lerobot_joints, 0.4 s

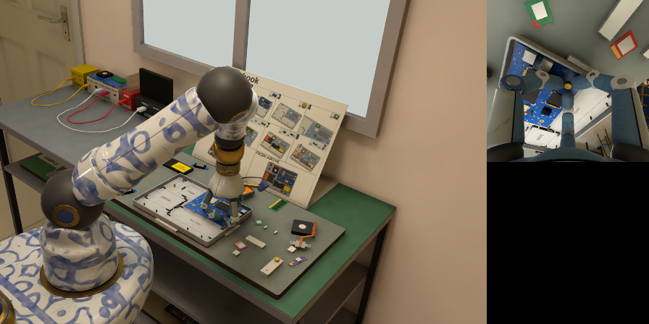R joints 51 49 57 118 -59 49 -139, 460 -45 33, -1 -2 -100, -100 -2 1, 16, tips 0 -16 132, 14 8 133, -14 8 132. Torso joints 519. Base. Camera -360 -677 812, 70 50 -50, 61 -79 7
{"j1.pos": 50.6, "j2.pos": 48.8, "j3.pos": 57.2, "j4.pos": 117.8, "j5.pos": -59.1, "j6.pos": 49.2, "j7.pos": -138.5, "grip.pos": 11, "thumb_x.pos": 0.0, "thumb_y.pos": -16.3, "thumb_z.pos": 132.4, "index_x.pos": 14.1, "index_y.pos": 7.8, "index_z.pos": 132.5, "middle_x.pos": -13.5, "middle_y.pos": 7.9, "middle_z.pos": 132.3, "t1.pos": 519.2, "forward.pos": 0.0, "left.pos": 0.0, "turn_left.pos": 0.0}

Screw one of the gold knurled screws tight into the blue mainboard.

{"j1.pos": 50.9, "j2.pos": 48.8, "j3.pos": 57.3, "j4.pos": 118.0, "j5.pos": -59.3, "j6.pos": 48.8, "j7.pos": -139.3, "grip.pos": 9, "thumb_x.pos": 0.0, "thumb_y.pos": -13.3, "thumb_z.pos": 132.4, "index_x.pos": 12.1, "index_y.pos": 6.8, "index_z.pos": 132.5, "middle_x.pos": -11.5, "middle_y.pos": 6.9, "middle_z.pos": 132.3, "t1.pos": 519.1, "forward.pos": 0.0, "left.pos": 0.0, "turn_left.pos": 0.0}
